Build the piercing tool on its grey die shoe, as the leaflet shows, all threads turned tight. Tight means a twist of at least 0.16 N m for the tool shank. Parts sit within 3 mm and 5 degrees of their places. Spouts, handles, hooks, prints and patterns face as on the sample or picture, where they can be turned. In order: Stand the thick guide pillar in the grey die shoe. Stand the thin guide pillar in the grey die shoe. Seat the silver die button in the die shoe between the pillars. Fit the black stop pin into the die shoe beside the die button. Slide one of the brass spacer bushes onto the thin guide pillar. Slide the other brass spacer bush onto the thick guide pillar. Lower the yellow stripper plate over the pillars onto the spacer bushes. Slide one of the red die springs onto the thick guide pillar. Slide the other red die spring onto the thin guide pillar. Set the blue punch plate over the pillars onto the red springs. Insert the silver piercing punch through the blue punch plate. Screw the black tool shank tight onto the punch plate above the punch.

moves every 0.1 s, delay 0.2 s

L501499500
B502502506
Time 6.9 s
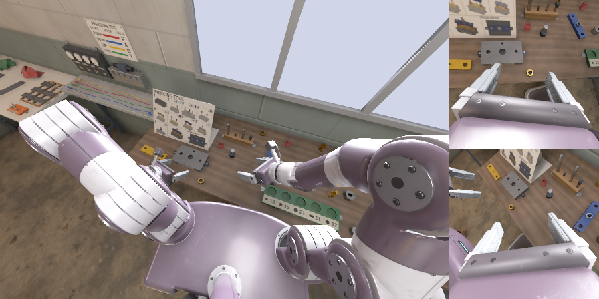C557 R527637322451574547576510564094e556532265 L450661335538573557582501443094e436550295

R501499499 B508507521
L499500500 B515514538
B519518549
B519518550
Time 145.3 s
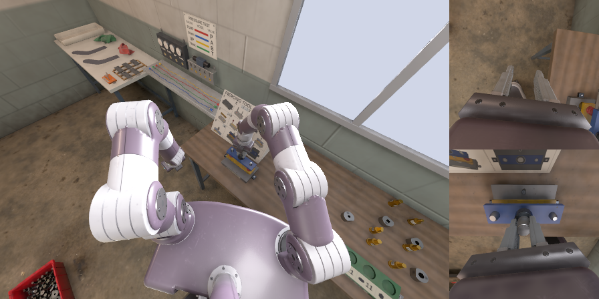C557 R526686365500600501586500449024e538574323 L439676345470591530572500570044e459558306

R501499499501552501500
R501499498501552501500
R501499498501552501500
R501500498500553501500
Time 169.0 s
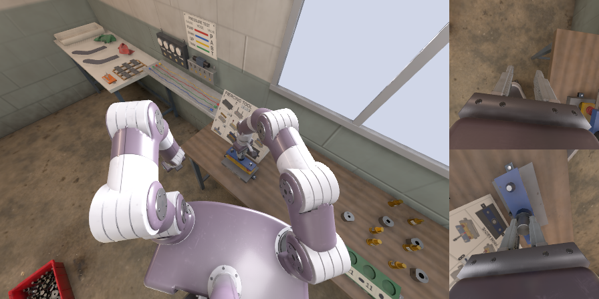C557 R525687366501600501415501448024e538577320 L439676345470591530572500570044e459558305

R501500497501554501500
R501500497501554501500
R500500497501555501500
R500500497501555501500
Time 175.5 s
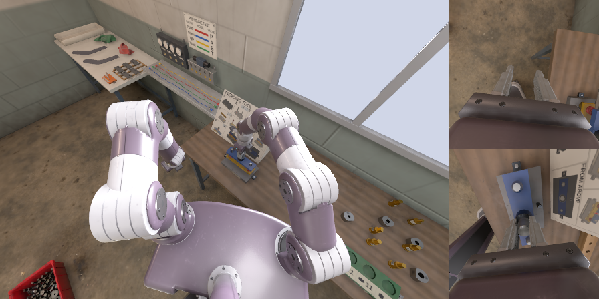C557 R525687366500600501566499575024e538577321 L439676345470591530572500570044e459558306

R501499498
hold
hold
hold
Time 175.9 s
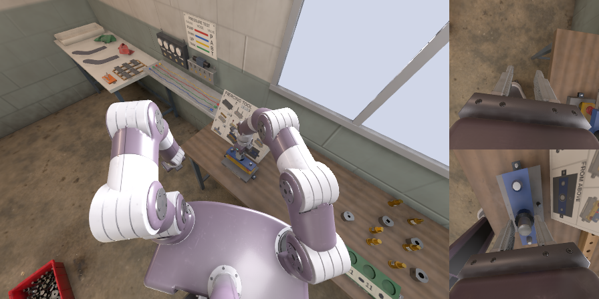C557 R526687366500600501567499574042e538577321 L439676345470591530572500570044e459558306

R500495499
R500488499
R501477498
R502465496
R503460491
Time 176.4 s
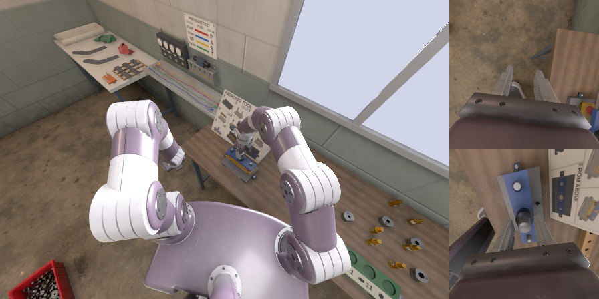C557 R525683365500600501567499574042e538575320 L439676345470591530572500570044e459558306

R505461483
R505469482
R504479486
R503489491
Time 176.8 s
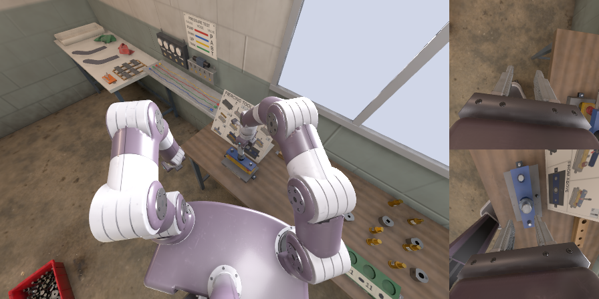C557 R527669362500600502567499574042e540562313 L439676345470591530572500570044e459558306

R501496496
hold
hold
R501499498
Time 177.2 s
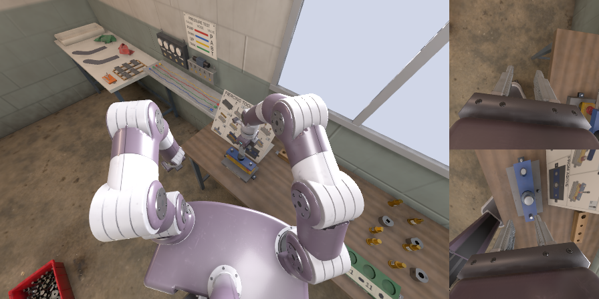C557 R527663358500600502567499574042e541557310 L439676346470591530572500570044e459558306

hold
hold
R502499498
hold
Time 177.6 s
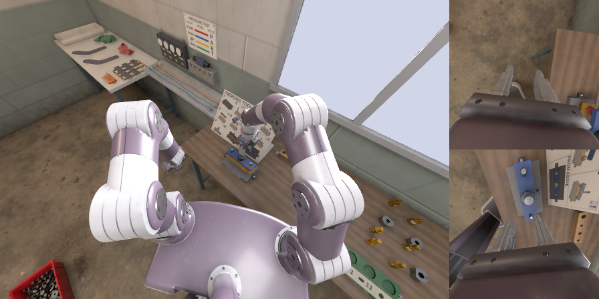C557 R528663358500600501567499574042e541557310 L439676345470591530572500570044e459558306

hold
hold
hold
hold
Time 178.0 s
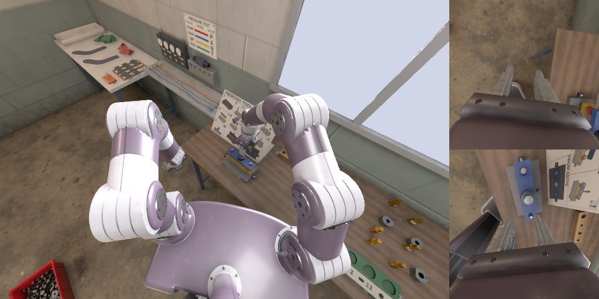C557 R528663358500600501567499574042e541557309 L439676345470591530572500570044e459558306

hold
hold
hold
hold
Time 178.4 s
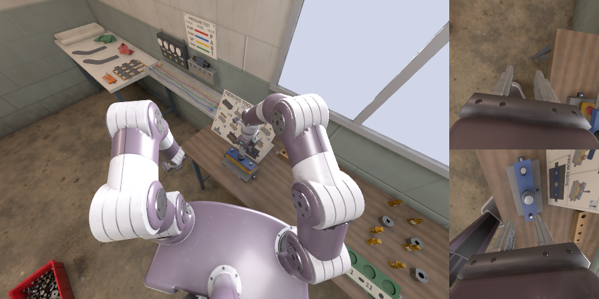C557 R528663358500600501567499574042e541557309 L439676345470591530572500570044e459558306

hold
hold
hold
hold
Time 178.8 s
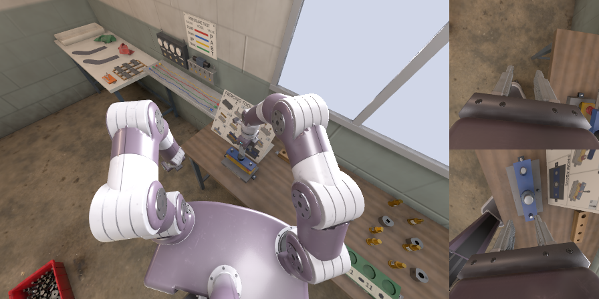C557 R528663358500600501567499574042e541557309 L439676345470591530572500570044e459558306

done
